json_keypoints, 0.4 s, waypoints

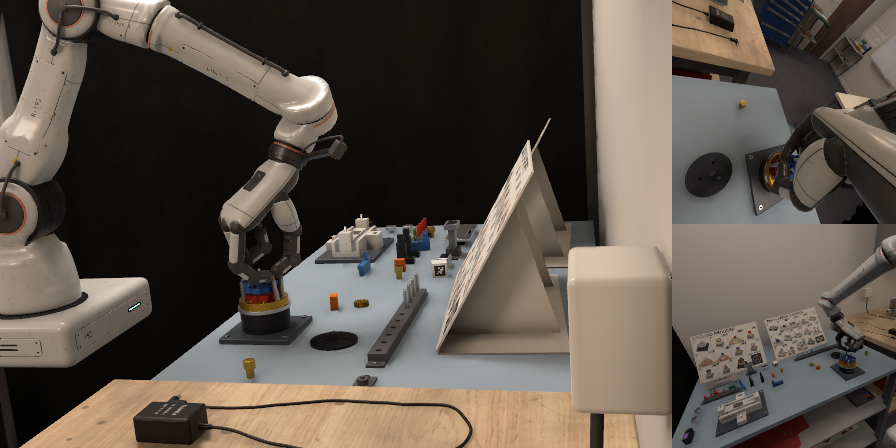R 502 11 98, 5 15 -99, -74 -66 -14, 0, tips 25 54 154, 27 77 157, 9 64 89, -14 61 80, -31 59 72. Base. Camera 948 -1182 424, -26 95 -19, 96 25 -9
{"arm": {"points": [495.8, -7.1, 216.0, 509.4, 17.5, 98.9, 494.6, 4.3, 96.1], "thumb": [24.5, 54.4, 154.3], "index": [26.6, 76.9, 156.7], "middle": [9.5, 63.8, 88.8], "ring": [-14.3, 61.3, 79.8], "little": [-31.3, 59.4, 72.4]}, "base": [0.0, 0.0, 0.000]}

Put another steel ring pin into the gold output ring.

{"arm": {"points": [496.1, -7.2, 218.9, 509.5, 17.4, 101.8, 494.7, 4.3, 99.1], "thumb": [26.3, 63.4, 150.3], "index": [28.1, 68.0, 151.8], "middle": [9.4, 63.8, 88.7], "ring": [-14.4, 61.5, 79.3], "little": [-31.2, 59.7, 72.7]}, "base": [-0.1, 0.1, 0.000]}
